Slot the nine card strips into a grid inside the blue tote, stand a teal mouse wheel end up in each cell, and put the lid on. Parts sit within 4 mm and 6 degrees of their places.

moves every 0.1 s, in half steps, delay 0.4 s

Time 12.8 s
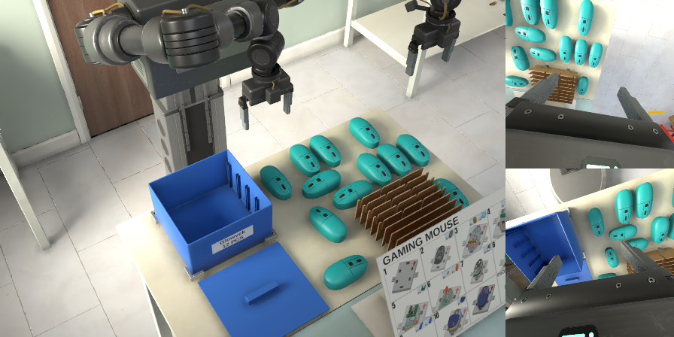C547 R504747521500600500587500549110e468655476 L610731553500600500587500549110e596640611

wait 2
L497500503499500501500
L495502506499500504500
L490504507497498506500
L488506510496498507500
L482508513495498511500
L476510516495498514500
L469510518493498516500e514538543
L465512517491498519500
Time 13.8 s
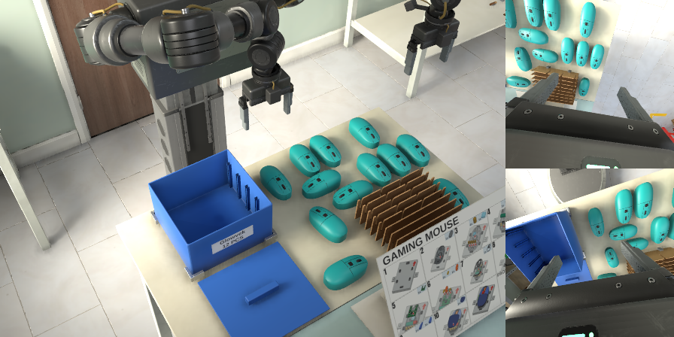C547 R504747521500600500587500549110e469655476 L609731554498600499587502549110e597641613

L461514515489500520500
L455518516489500523500
L448516512488502524500
L441516508485504527500e516582550
L436516503482506527500
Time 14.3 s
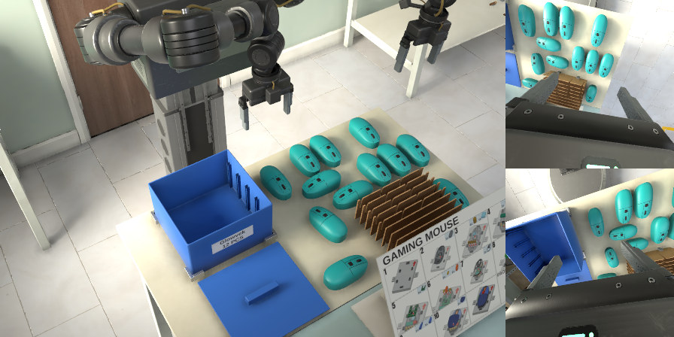C547 R504747521500600500587500549110e469654476 L602734558484598492585518550110e600649623

L432518499483510530500
L428516492480514530500
L423514485480516530500
L416510479478520529500
L413504473477524528500e511612486
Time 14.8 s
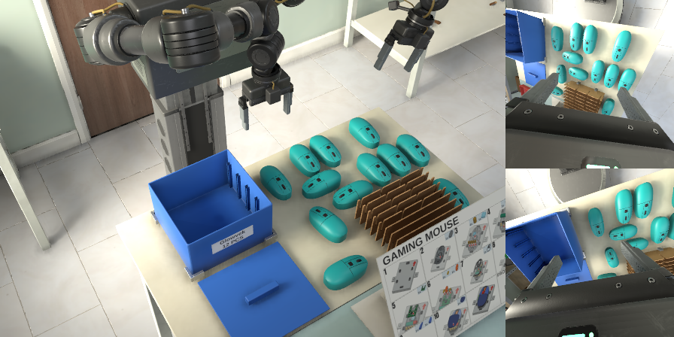C547 R504747521500600500587500549110e469655476 L588738560462590480579543543110e603667635

L411500469475530526500e513614466
L414494466477532522500e514602447
L418492464478534518500e515584432
L425490463479534513500e512568426
L435490464480534506500e512548420
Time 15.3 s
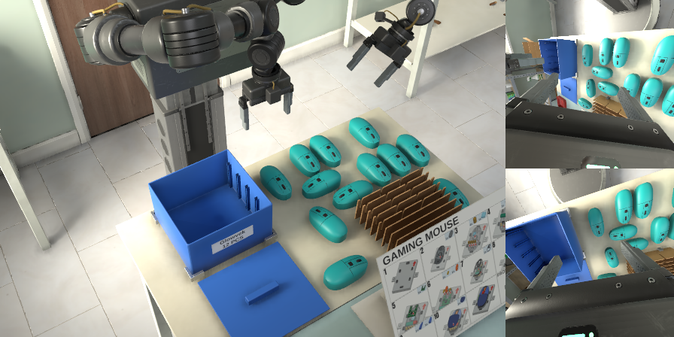C547 R504747521500600500587500549110e469655476 L570741556440575473572566522110e606694638

L447492466480532501500e513526419
L459496467484530496500e512506426
L471500470486526492500e513490430
L482502469487524488500e512476435
L488504472490522485500e511466439
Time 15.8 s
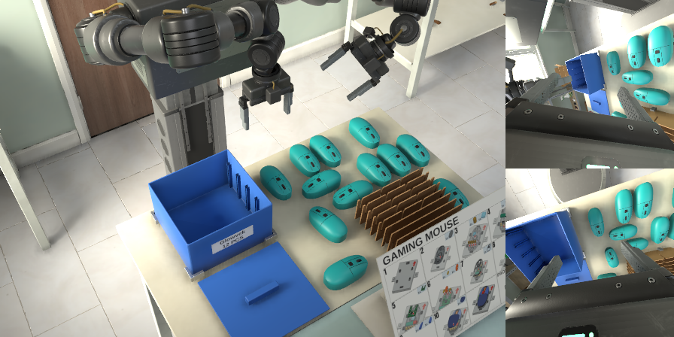C547 R504747521500600500587500549110e469655476 L549739546423561482564576485110e610715621

L493504472490520482500e509460440
L496504475491518480500e508454445
L503504476492518479500e505448447
L506504479492518476500e504442449
L514504480492518476500e501436458
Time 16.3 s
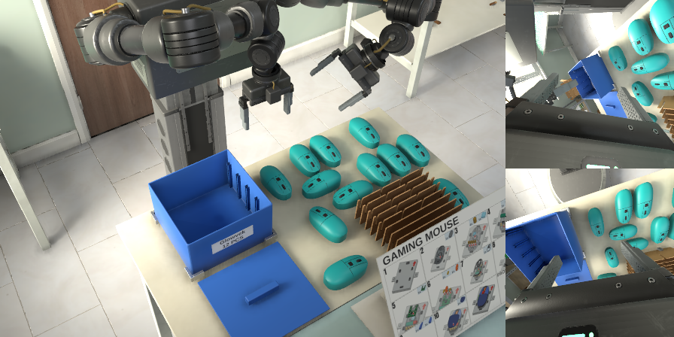C547 R504747521500600500587500549110e469654476 L543739539425566492564568464110e613712603

L518502481494516475500e499434460
L524500484495514473500e495430465
L526498486495514473500e492426471
L532498489495512473500e489424479
L536496490496510472500e488428481
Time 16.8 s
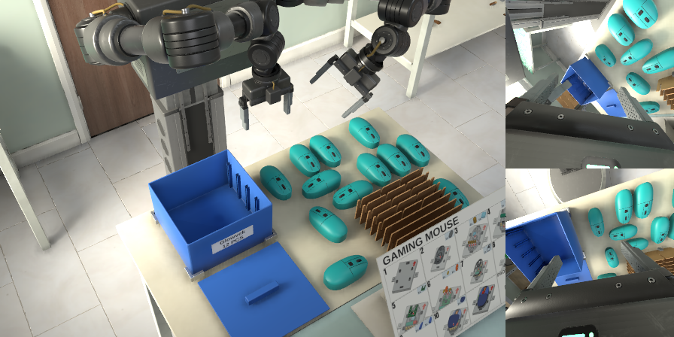C547 R504747521500600500587500549110e469655476 L544741533438578498568552449110e614699590

L541492492498508473500e487432485
L544490492498508473500e487432491
L545488496498506476500e484436496
L545486499498504476500e482436499
L545486499498504476500e483442501
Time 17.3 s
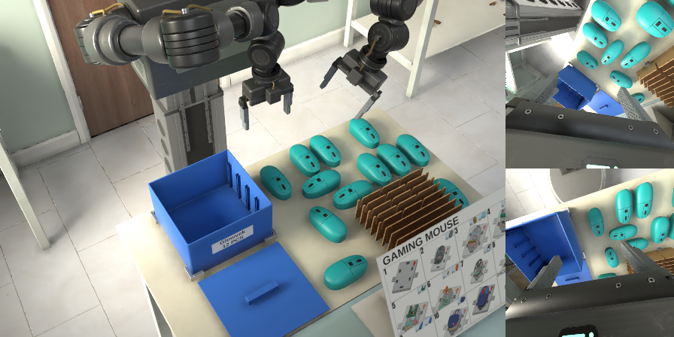C547 R504747521500600500587500549110e468655476 L551740530458591501572534439110e612681583

L544484500499504477500e482444502
L542482501499502480500e482450505
L541482503499500480500e483454509
L537484504499500483500e485460508
L533484506500500486500e485466508
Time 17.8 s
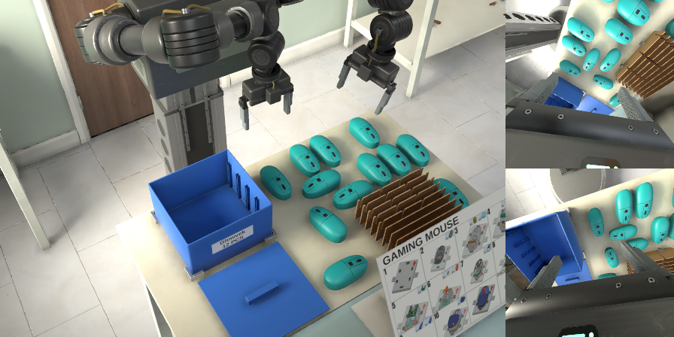C547 R504747521500600500587500549110e469655476 L564737529480598500574516435110e608665582

L528486505500500489500e488472507
L524488503500500489500e489476506
L520490502500500492500e490480505
L514492502500500494500e493486504
L509494503500498494500
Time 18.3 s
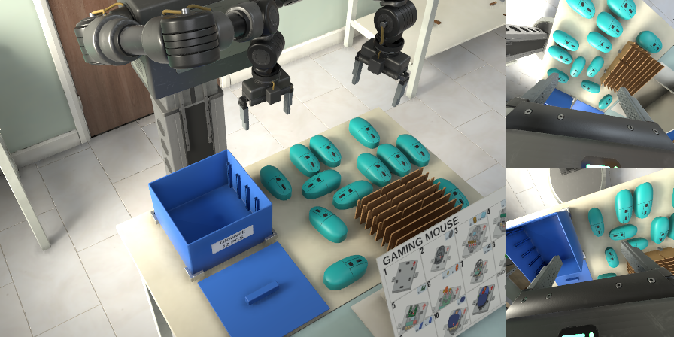C547 R504747521500600500587500549110e469655476 L573733530493600500575506434110e604654584

hold
hold
hold
B500500498
B497500489
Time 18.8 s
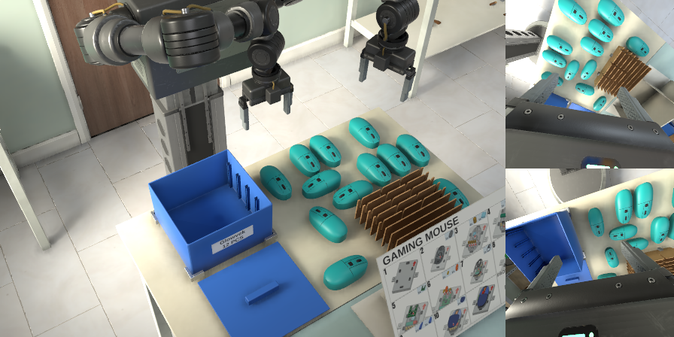C547 R504747521500600500587500549110e469655476 L578731531500600500576500435110e602649586

B492500473
L497498497 B487501454
R492498500 L493496499500502500500 B484501440
L491496497 B482501433
B482501432
B483501438
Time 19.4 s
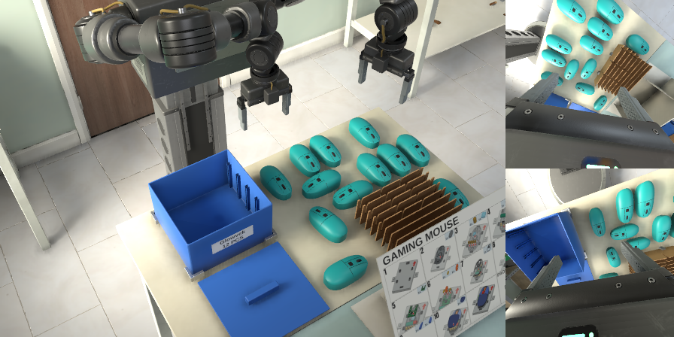C547 R502747520500600500589500546110e465655477 L576731528500600500574500433110e602649582

B486501448
B490500465
R503500500 L504500501 B495500483
L504502501
R504500498
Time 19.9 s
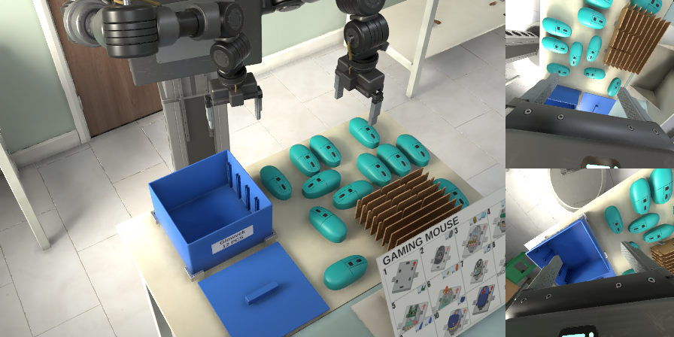C547 R482747519500600500597500525110e437654485 L556731510500600500556500417110e594649557

hold
hold
hold
hold
R500510500e500510500 L500508500e500510500
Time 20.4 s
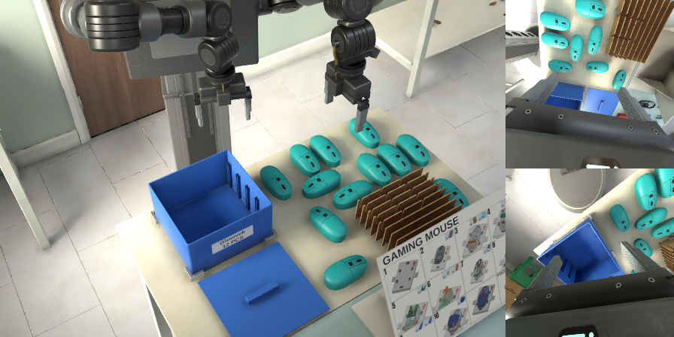C547 R477747520500600500598500518110e429655489 L550731506500600500551500414110e591649550

R500526500e500526500 L500526500e500526500
R500540500e500540500 L500542500e500540500
R500544500e500544500 L500544500e500544500
R500536500e500538500 L500536500e499538501
R500522500e500524500 L500522500e499524501
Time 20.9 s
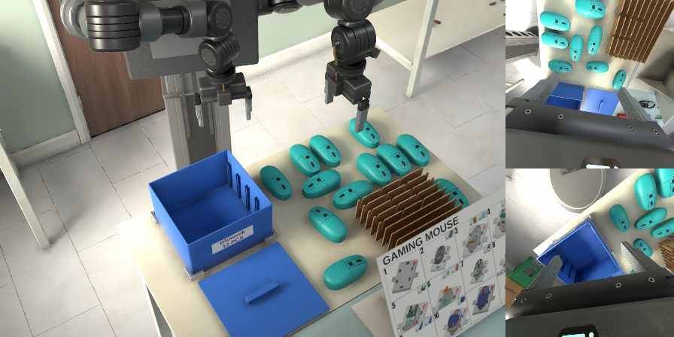C547 R477746520500600500598500519110e430655489 L550731506500600500551500414110e591650550

hold
hold
R473498491500520500460 L507506501500500500460
R447496478500542500460 L517514502500500500460e507502510
R428494468500558500460 L527522503500500500460e509502514
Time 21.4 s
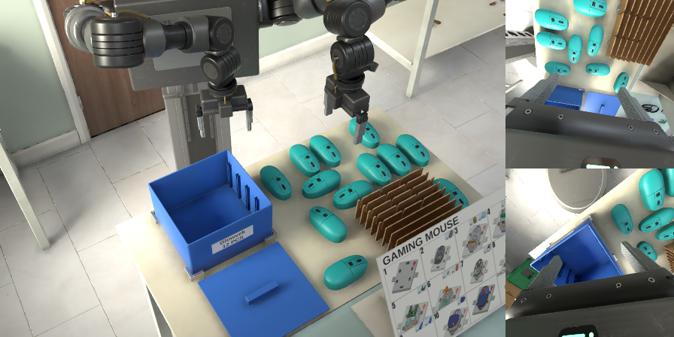C547 R478756520500600500598500519110e430664489 L551741506500600500551500414110e591659550

R424494467500560500462 L531526502500500500460e512508517
R423492468500562500500 L538532503500500500460
R424492470500562500500 L545534504500500500460
R425492468500562500500 L550536506499498499460
R424494467501564501500 L551538504
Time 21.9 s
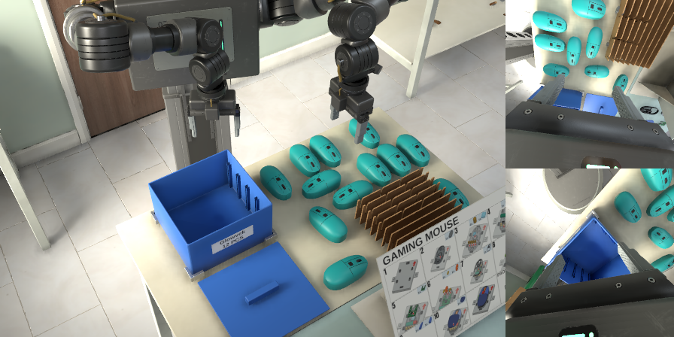C547 R471756517500600500600500500099e421664485 L553743506500600500551500414089e593659552

R424494467501564501500 L548538504
R423494468501562501500e414488501 L548538504
R423492468499560501500e414468515 L548538504500500500500
R424490467499562501500e412470521 L548538504
R425492468500562500500e409488518 L550538506
